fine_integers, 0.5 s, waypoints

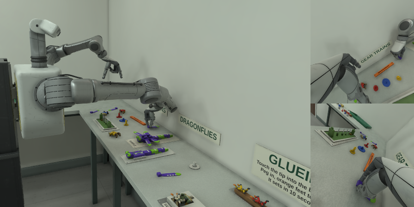R 684 117 23, 0 0 -100, -10 100 0, 4, tips 16 36 134, 17 64 135, 7 48 68, -11 46 60. L 536 365 305, 0 0 -100, -100 0 0, 73, tips 9 10 133, 16 -112 134, 6 -47 80, -11 -44 72. Base. Camera -75 -1167 545, 51 82 -25, 85 -52 4
68390,11682,2335,-1517,31343,57,384,1626,3633,13362,1689,6434,13516,671,4839,6785,-1109,4634,6015,53608,36513,30488,22209,-22201,-20,7333,874,1012,13301,1617,-11207,13408,632,-4674,8010,-1087,-4373,7177,0,0,0

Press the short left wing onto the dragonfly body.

63964,5779,9165,-5486,30902,69,0,2199,7690,11198,2566,2465,11147,663,4787,6816,-1104,4527,6132,53553,36494,30533,22221,-22209,-22,7364,877,992,13309,1604,-11235,13475,643,-4728,8080,-1104,-4363,7190,-37,90,-1
